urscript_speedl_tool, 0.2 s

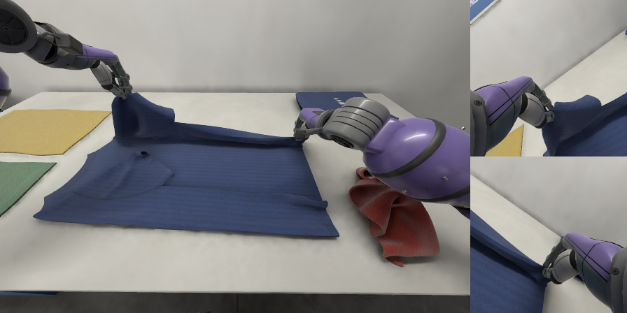R 199 310 388, 1 95 30, 5 -30 95, 0, tips 16 42 122, 21 57 125, 4 56 124, -13 53 122. L -292 183 406, 2 98 21, -6 21 -98, 0, tips 16 -43 122, 21 -57 125, 4 -56 124, -12 -53 122. Base. Head 0 46. Camera 1159, 0 72 70, 100 0 0

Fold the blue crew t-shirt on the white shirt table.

speedl(in_tool([0.051, 0.050, 0.016, 0.00, 0.00, 0.00]), a=5) # right
rq_move(255) # right
set_thumb([0.000, 0.000, 0.000]) # right
set_index([0.000, 0.000, 0.000]) # right
set_middle([0.000, 0.000, 0.000]) # right
set_ring([0.000, 0.000, 0.000]) # right
speedl(in_tool([-0.053, -0.049, 0.009, 0.00, 0.00, 0.00]), a=5) # left
rq_move(255) # left
set_thumb([0.000, 0.000, 0.000]) # left
set_index([0.000, 0.000, 0.000]) # left
set_middle([0.000, 0.000, 0.000]) # left
set_ring([0.000, 0.000, 0.000]) # left
set_base([-0.056, -0.046, 0.00])
set_head([0.00, 0.00])
